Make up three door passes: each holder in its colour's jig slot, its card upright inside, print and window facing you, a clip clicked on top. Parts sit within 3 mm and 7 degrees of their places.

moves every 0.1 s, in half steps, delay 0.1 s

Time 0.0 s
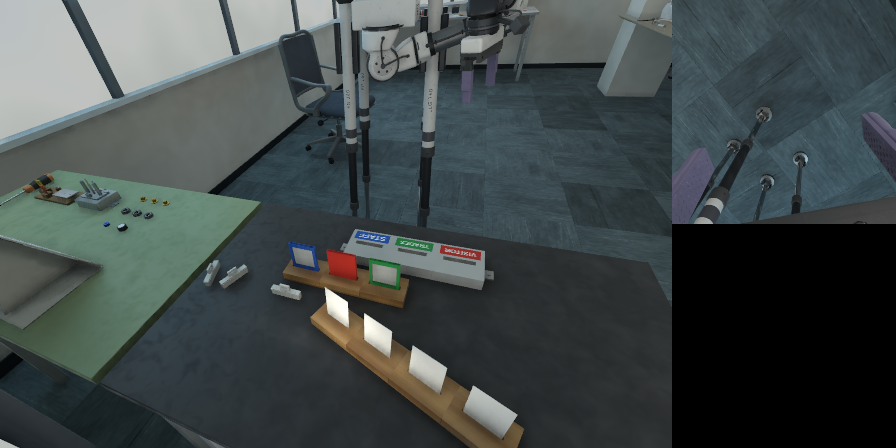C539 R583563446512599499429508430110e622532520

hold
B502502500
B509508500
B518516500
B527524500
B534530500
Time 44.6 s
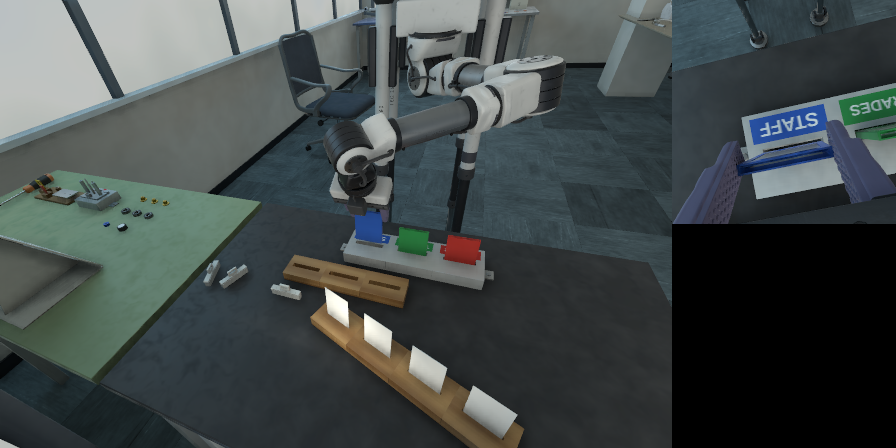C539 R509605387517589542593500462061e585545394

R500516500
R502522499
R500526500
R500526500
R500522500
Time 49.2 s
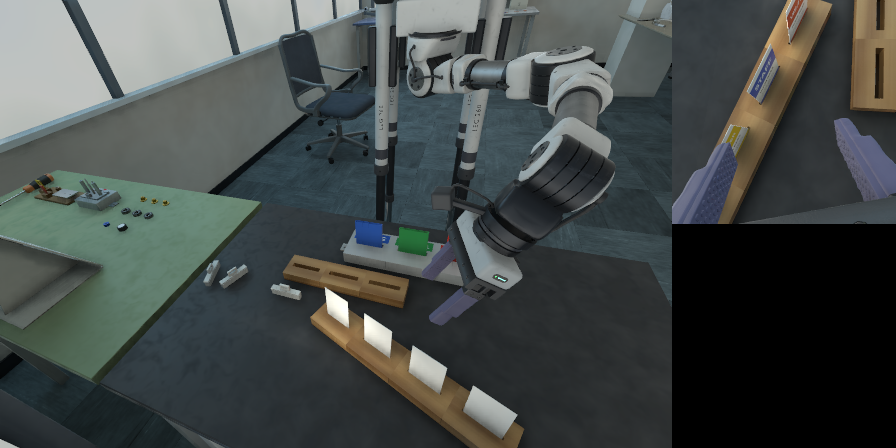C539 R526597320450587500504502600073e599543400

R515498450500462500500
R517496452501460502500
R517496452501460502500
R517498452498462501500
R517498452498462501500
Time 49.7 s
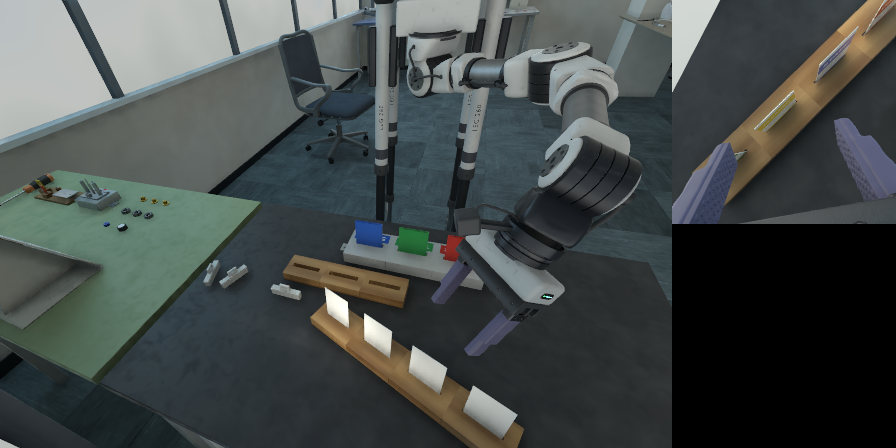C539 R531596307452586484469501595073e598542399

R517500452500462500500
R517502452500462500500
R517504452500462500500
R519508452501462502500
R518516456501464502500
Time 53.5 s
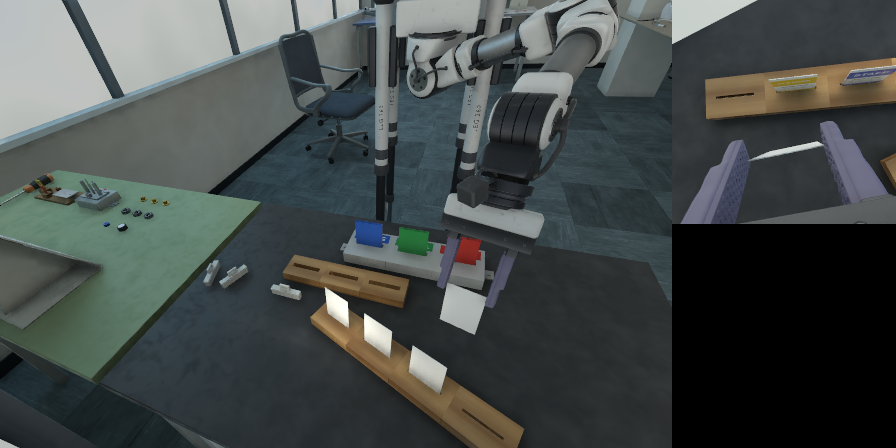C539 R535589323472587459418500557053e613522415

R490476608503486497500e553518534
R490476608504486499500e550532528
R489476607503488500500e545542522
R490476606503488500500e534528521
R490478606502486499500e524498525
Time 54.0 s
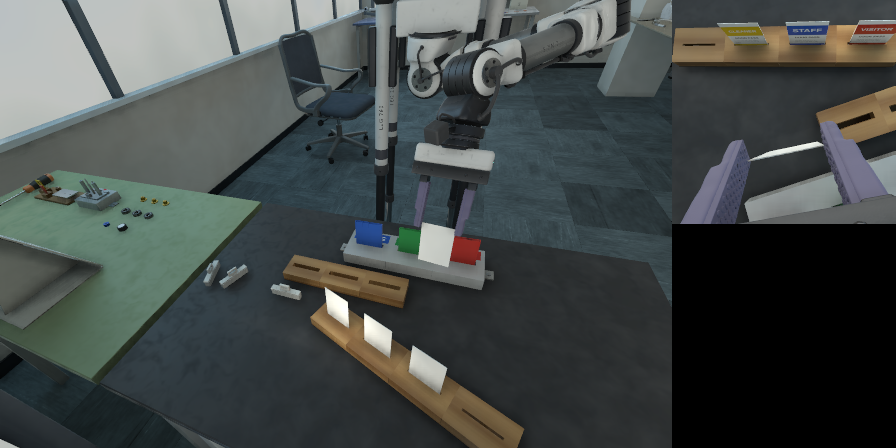C539 R532582351477588458412500547053e625528423

R491490603502486499500e517502517
R493504593502488499500e515516508
R495520562503492500500e508522501
R498528531
R498520510
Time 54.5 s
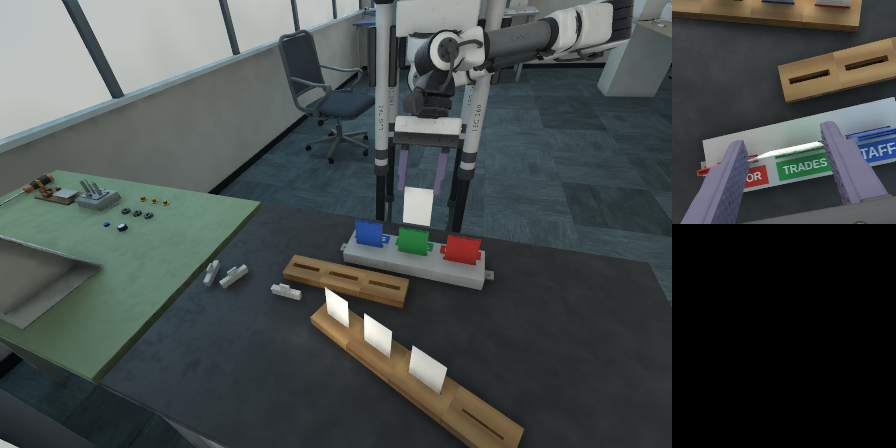C539 R531583373482588456407500538053e628530425

hold
R500500500
R500500500
hold
R499502498
R500504497
R500510497
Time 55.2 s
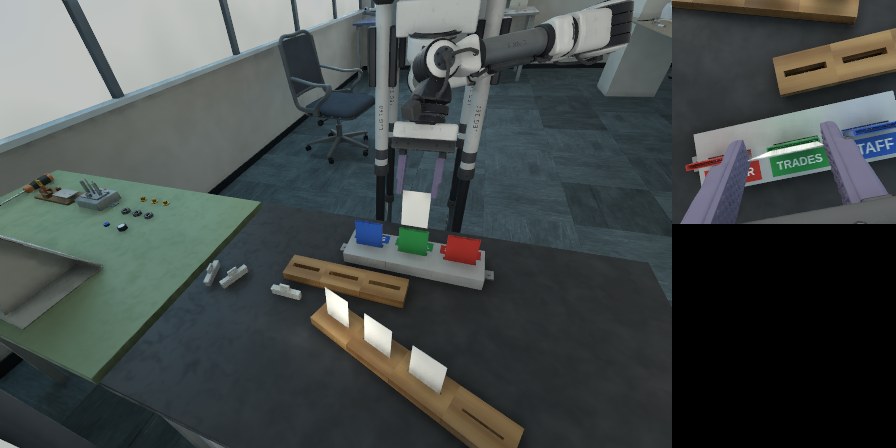C539 R530585373482588457407499538053e628531425

R500514500
R498520501
R500526500
R500540500
R500552500
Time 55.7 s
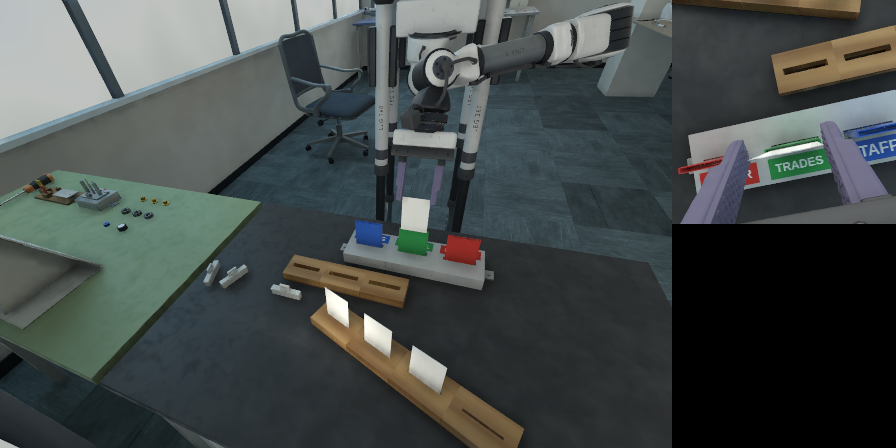C539 R530590373482588457407499538053e628534424

R500558500
R500560500
R500552500
R500540500
R500522500
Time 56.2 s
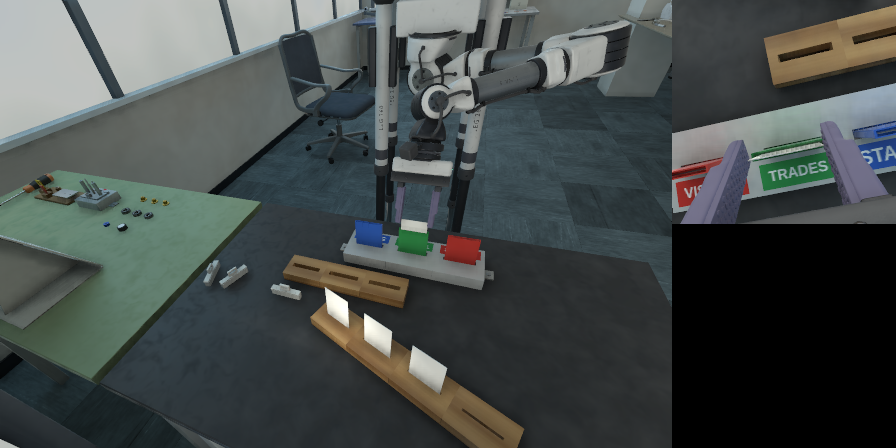C539 R530604373482588457408499538053e628540421

hold
hold
hold
R500500500500500500516
hold
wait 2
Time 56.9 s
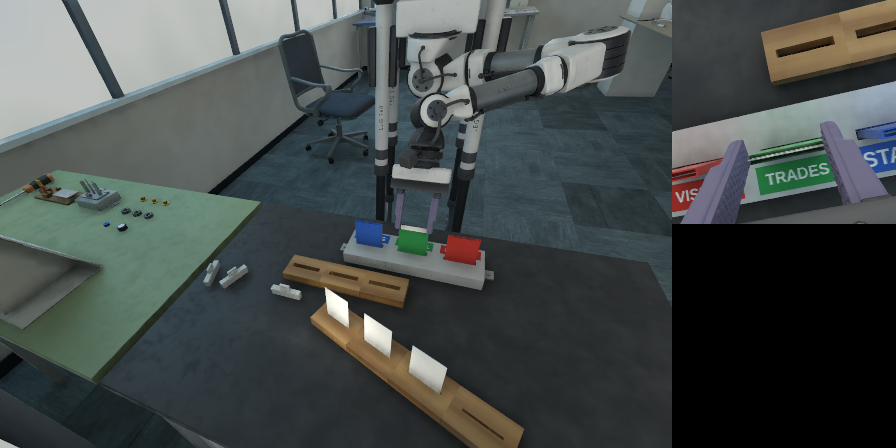C539 R530606373482588457408499538057e628541421

hold
hold
R500494500
R500484500
R498470491500502500500
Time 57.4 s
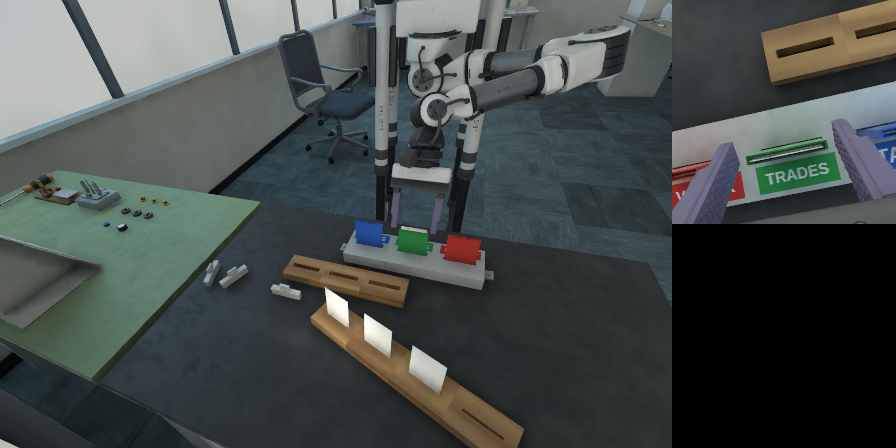C539 R530605373482588457408499538069e628540421

R489458475500506500500
R476460450500510500500
R462472425498514501500
R456486409498516501500
R455494404498518501500
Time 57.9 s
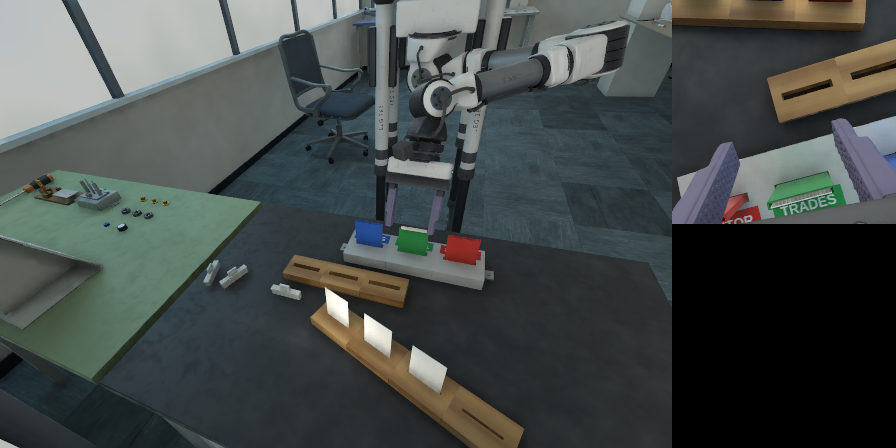C539 R523597359477588459412499547069e622539415

R454496403497520503500
R452498404496518501500
R452500404496518501500
R454500403497518503500
R456506406497518503500
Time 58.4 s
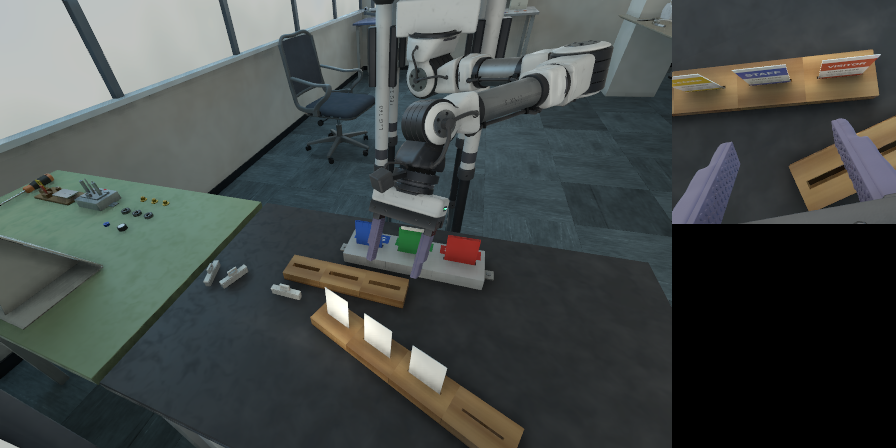C539 R511596334470587461421499561069e607545403

R458516414497516503500
R467526434497512500500
R482532460497508500500
R493526482
R499514496
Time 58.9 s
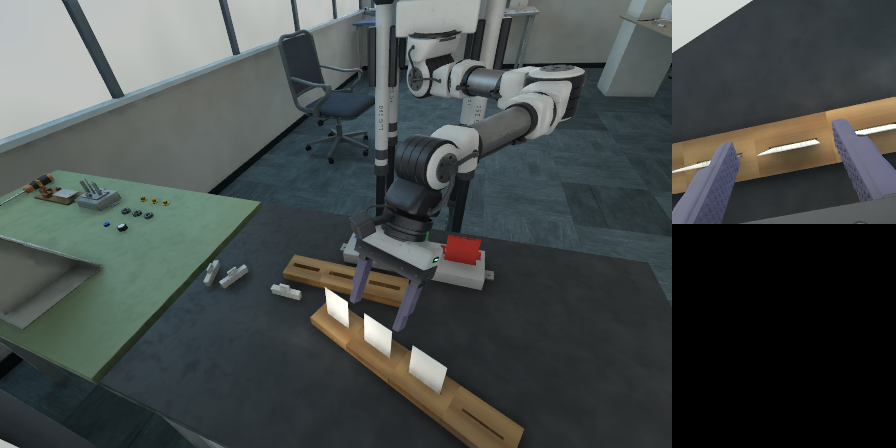C539 R504602320466587464427500568069e596551397

hold
hold
hold
R500512500
R498524501
R498532501
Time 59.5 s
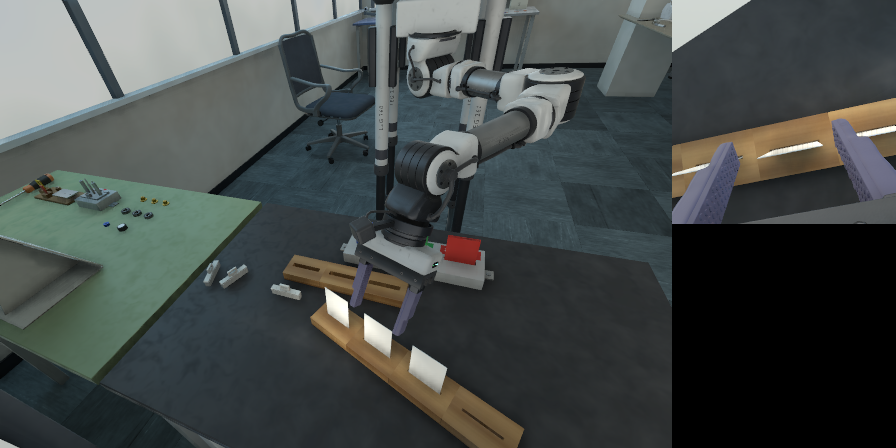C539 R504604319466586463427500568069e596552397

R498528501
R500516500
hold
R500500500
hold
R500500500500500500482
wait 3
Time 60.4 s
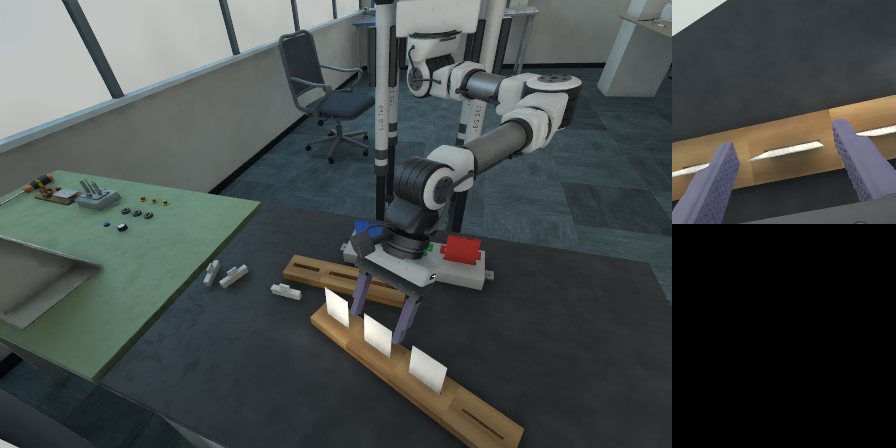C539 R504609320466586463427500568069e596554397

hold
hold
R501498502
R501480502
R502458506500498500497
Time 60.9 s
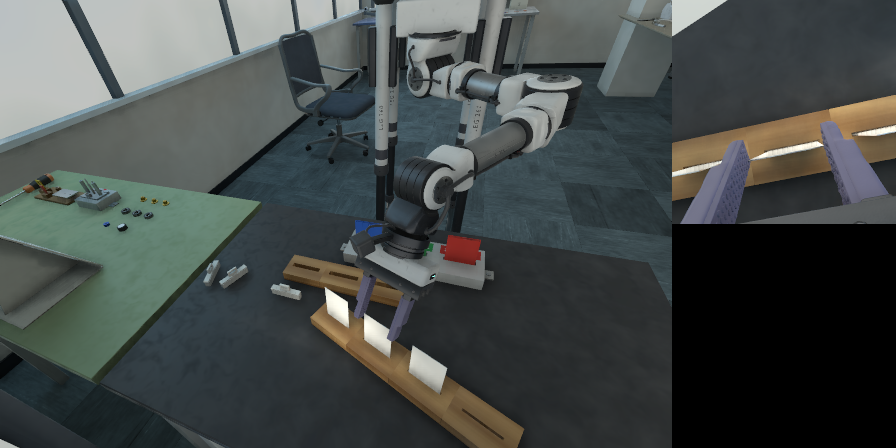C539 R504608320466586463427500568053e596554397

R504438526500496500500
R503432550500492500500
R504438575502488499500
R504454594503484497500
R505464604504482499500
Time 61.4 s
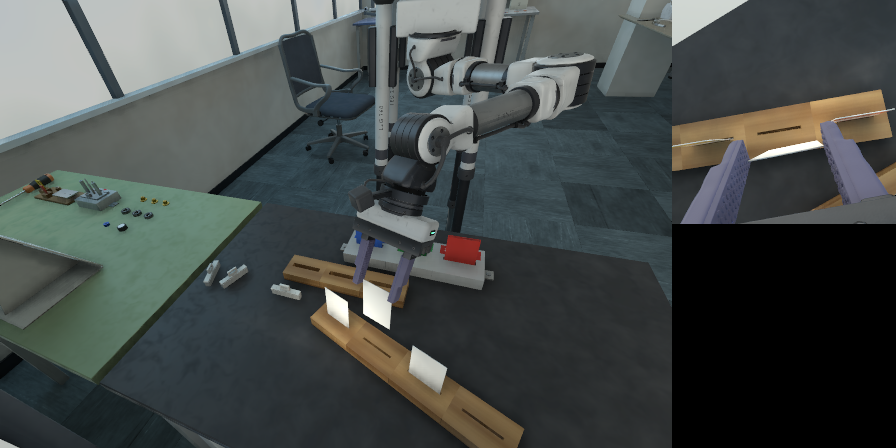C539 R505593332469587461422500563053e603542402

R506468608504482499500
R504468610503482497500
R503468608503484497500
R503470608504484499500
R504472607504482499500e508462519
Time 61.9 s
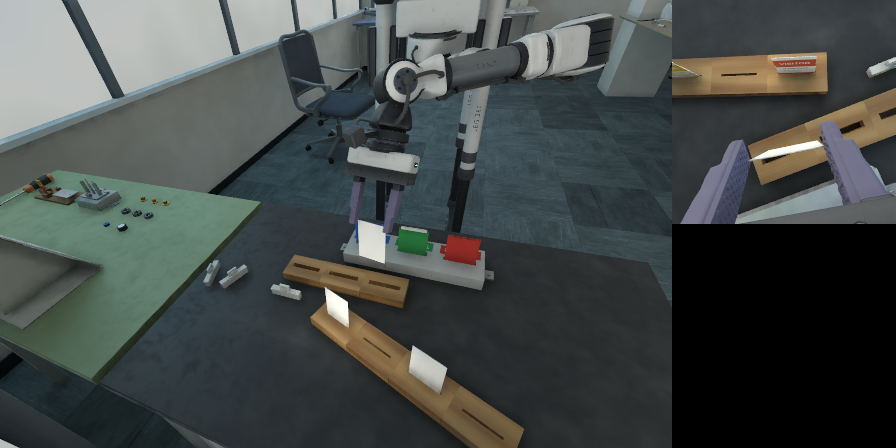C539 R506584360476588458413500550053e609530408

R505480604503482497500e504492505
R504492597503484497500e499506496
R502512567503488500500
R500524534
R500522513
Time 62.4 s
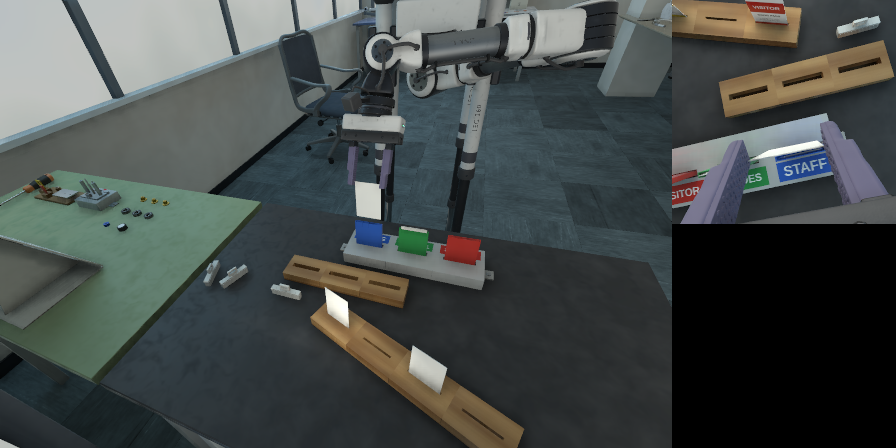C539 R507582382482588457407499538053e609529409

R500508506502500499500
hold
hold
R500504500503500500500
R498506501
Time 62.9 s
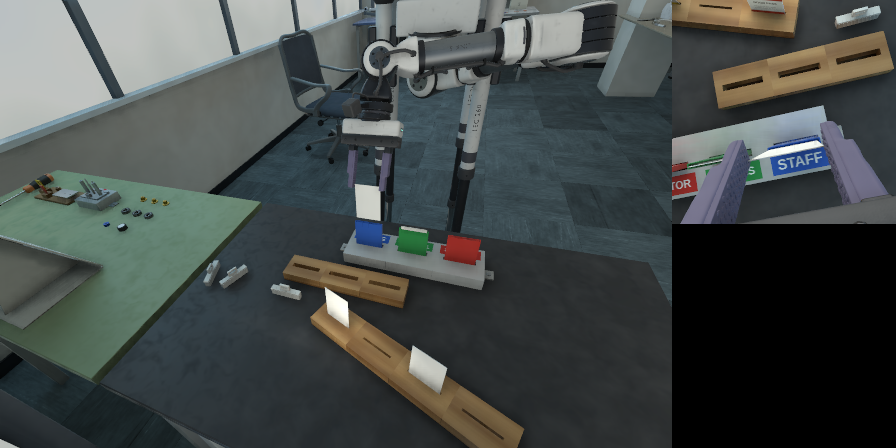C539 R507584383482589458407500538053e609529409

R498512501
R500516500
R500520500
R500526500
R500538500
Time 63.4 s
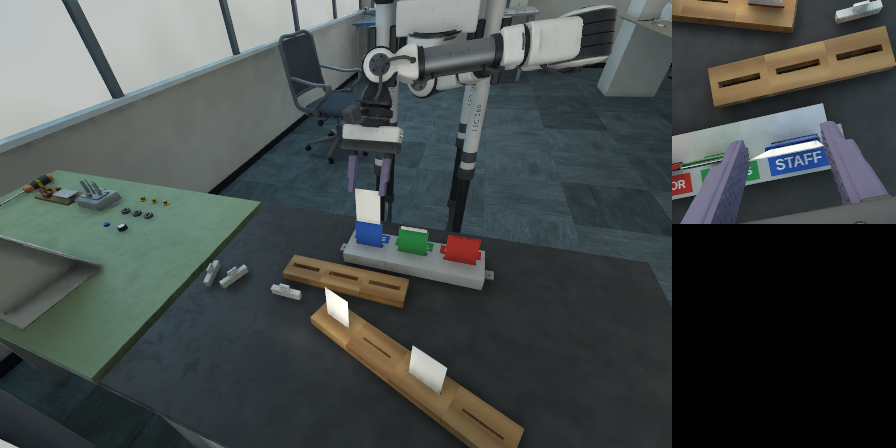C539 R507588383482589459407499538053e608531408

R500550500
R500558500
R500560500
R500552500
R500540500
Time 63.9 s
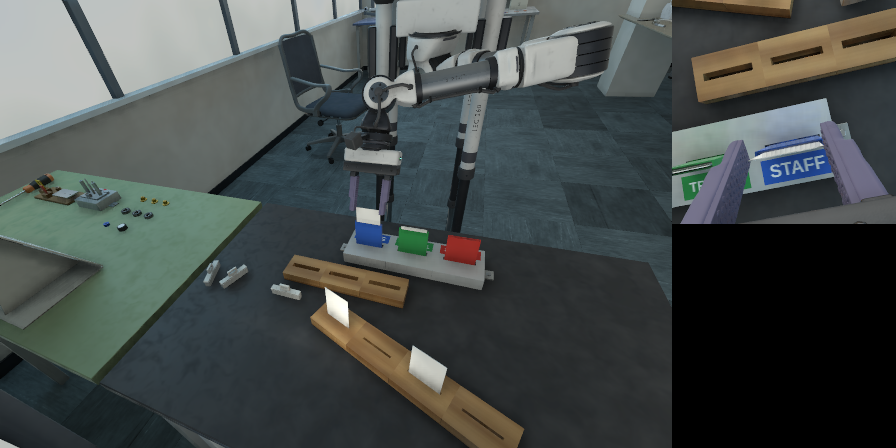C539 R507602383482589459407499538053e608538405

R501522502
hold
R500500500
hold
R500500500500498500516
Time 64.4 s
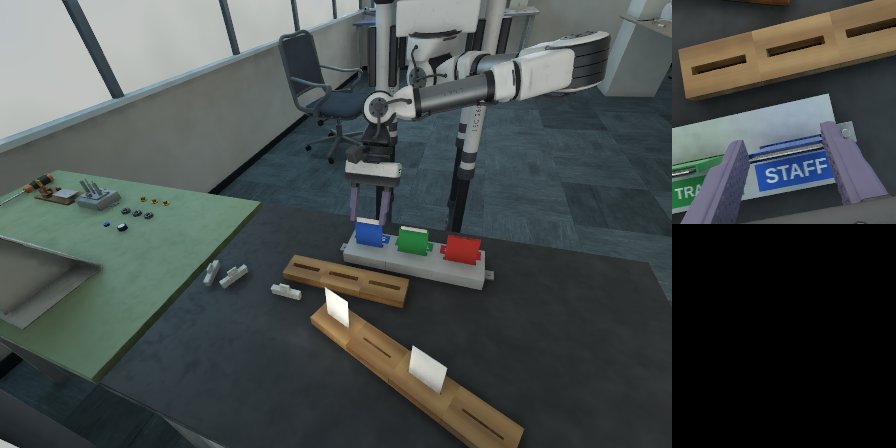C539 R507606383482589459407499538053e608539405

R500500500
hold
hold
hold
hold
